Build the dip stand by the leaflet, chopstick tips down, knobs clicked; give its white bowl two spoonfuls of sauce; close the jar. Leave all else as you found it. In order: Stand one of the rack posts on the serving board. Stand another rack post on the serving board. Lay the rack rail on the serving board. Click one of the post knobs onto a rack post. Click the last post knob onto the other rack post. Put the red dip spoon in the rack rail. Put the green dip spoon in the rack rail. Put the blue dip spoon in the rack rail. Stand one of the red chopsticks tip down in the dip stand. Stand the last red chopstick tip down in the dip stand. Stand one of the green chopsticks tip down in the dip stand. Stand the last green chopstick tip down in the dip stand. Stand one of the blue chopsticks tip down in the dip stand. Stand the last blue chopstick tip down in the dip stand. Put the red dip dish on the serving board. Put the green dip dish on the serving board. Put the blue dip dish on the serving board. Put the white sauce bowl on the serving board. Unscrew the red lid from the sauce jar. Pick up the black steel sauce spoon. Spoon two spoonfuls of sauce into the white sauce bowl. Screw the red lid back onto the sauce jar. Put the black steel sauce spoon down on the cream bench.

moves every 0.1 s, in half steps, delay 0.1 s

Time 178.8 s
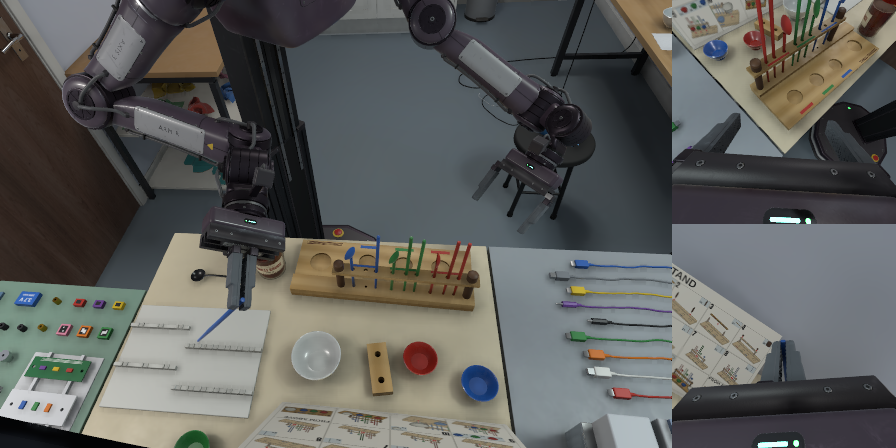C550 R464617317505521402419443483005e391592410 L576670393442571459442500582110e545599466

R569488560494466484500e481466474
R564494563499466484500e482468473
R563498566501468483500e486476483
R560502568501468480500
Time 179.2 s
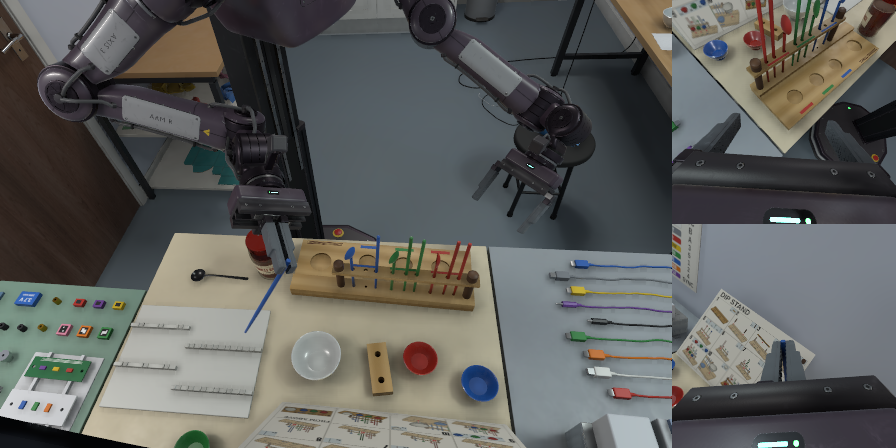C550 R479615330532515406420451465005e386585407 L576670393442571459442500582110e545599466

R556508571506470479500
R551514574507472478500
R549518573511472476500
R544524574513474477500
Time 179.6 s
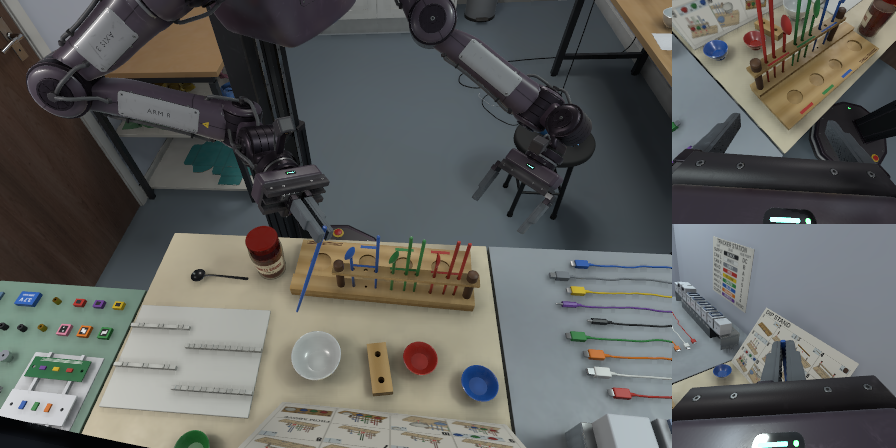C550 R492616345554512417423466446005e385582406 L576670393442571459442500582110e545598467

R541526573516476477500
R538528571518478476500
R535528571518478476500
R530528564516480480500e509516496
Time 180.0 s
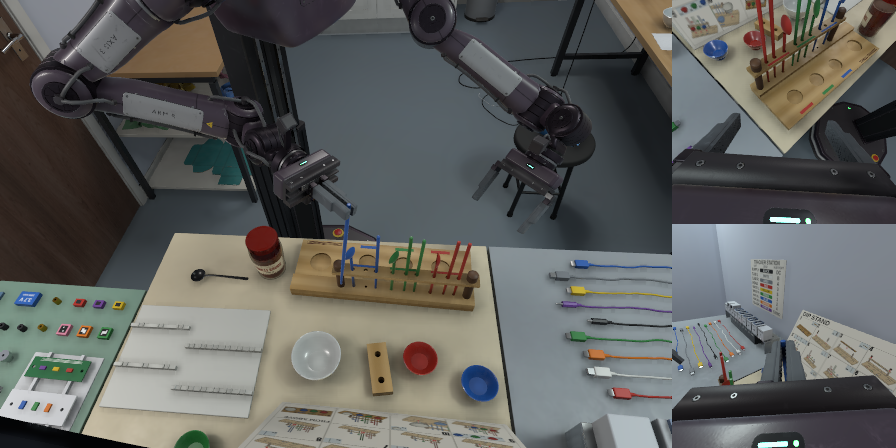C550 R501622360570510429430487429005e385583407 L576670393442571459442500582110e545598466

R519532543508486487500
R508536519504494495500
R502530506
R499518503500500500500
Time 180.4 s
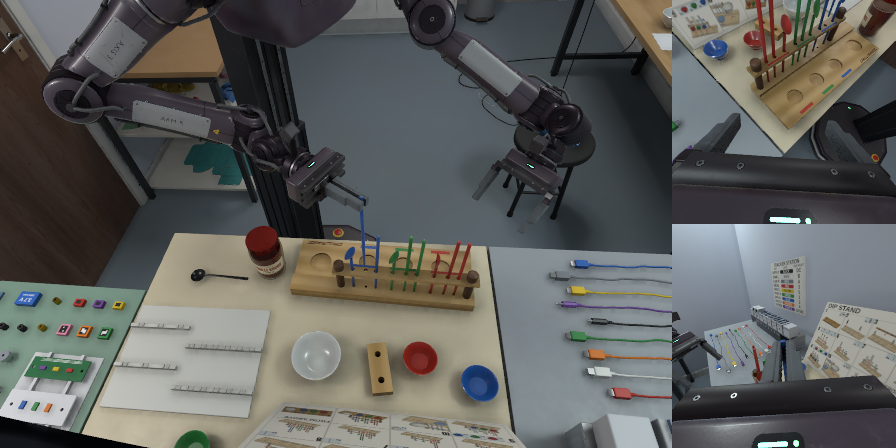C550 R506630370578507437437500422005e387587408 L576670393442571459442500582110e545599466

hold
hold
R499498503
hold
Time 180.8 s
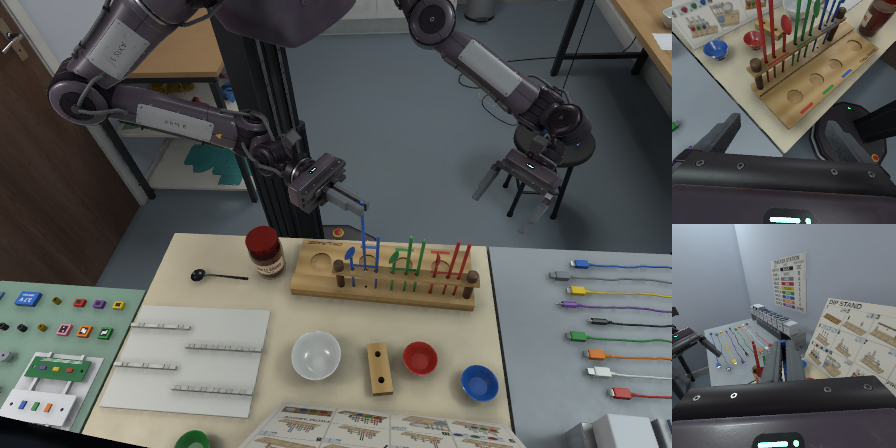C550 R506632370578507437437500422005e388588408 L575670393442571459442500582110e545599466

hold
R504500502499500503500
R508502502
R507508503
R502514503
R499520503
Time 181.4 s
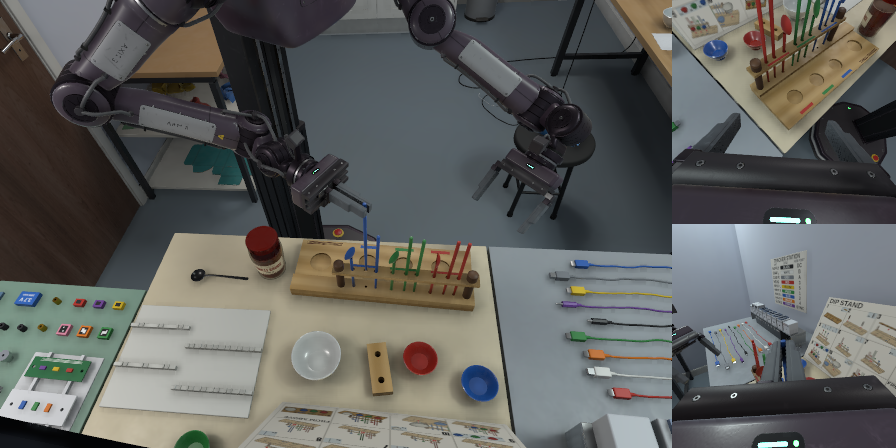C550 R507633369578508437437499422005e389589409 L576670393442571459442500582110e545599466

R498526504
R498534504
R499540503
R499542503501500502500
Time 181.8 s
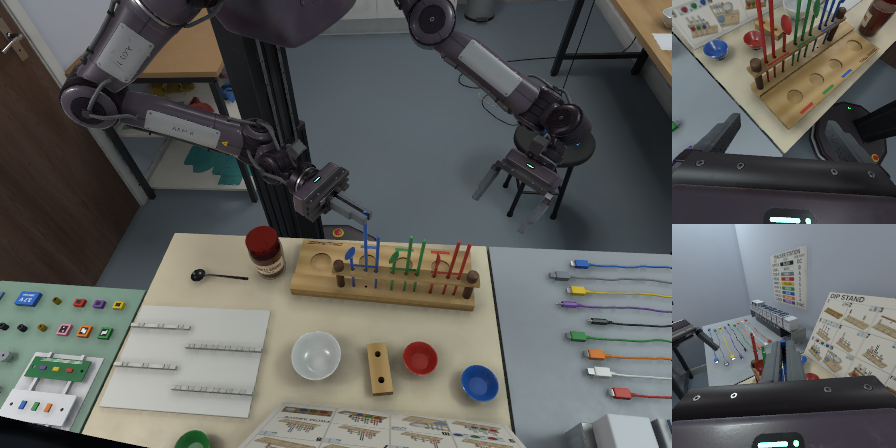C550 R507640369578508437437499422005e390592410 L576670393442571459442500582110e545599466

R499536503
R498528504
R498520504
R499510503
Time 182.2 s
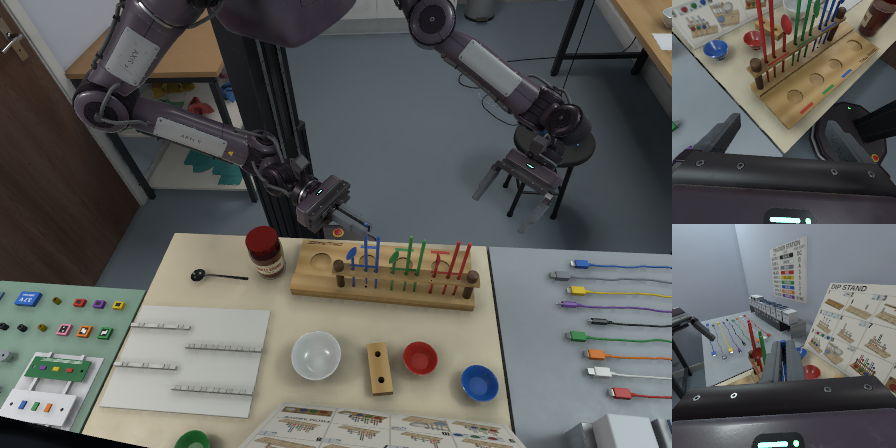C550 R507648369578509437437499422005e393595412 L576670393442571459442500582110e545599466

hold
hold
hold
R497500502
R497502502
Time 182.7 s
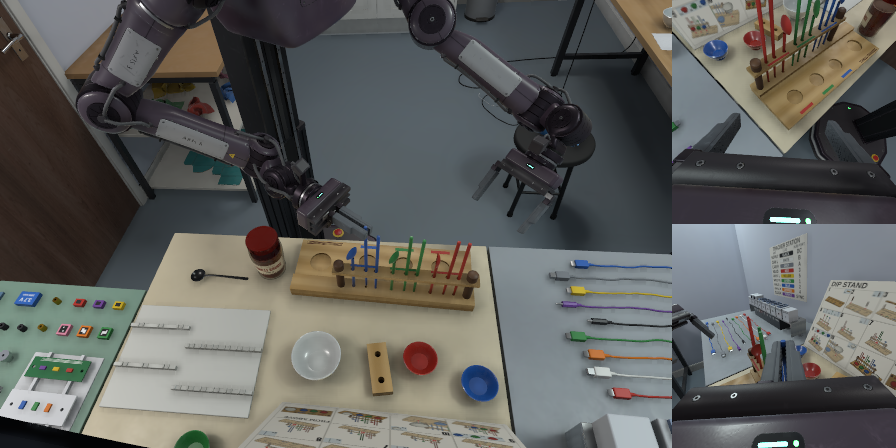C550 R507649369578509437437499422005e394596413 L576670393442571459442500582110e545599466

R498506501
R499510503
R499512503
R499514503
